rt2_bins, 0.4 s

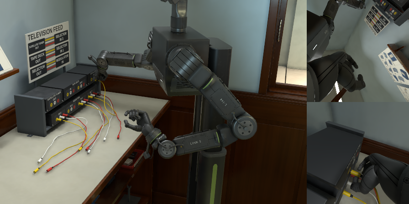R 334 -754 139, 49 -9 -87, -50 -84 -20, 10, tips 14 23 90, 15 55 92, 5 37 61, -9 34 53, -18 33 49. L 287 155 291, 91 3 41, 17 89 -43, 11, tips 14 -23 91, 14 -56 92, 6 -37 63, -8 -34 56, -18 -33 50. Base. Camera 481 1547 892, -20 -91 -36, -98 20 3

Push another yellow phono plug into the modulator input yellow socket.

0 121 132 128 121 117 128 223 128 128 128 128 128 128 128 128 128 128 128 129 128 128 129 128 128 128 128 128 128 222 128 128 128 128 128 128 128 128 128 128 128 128 128 128 128 128 128 128
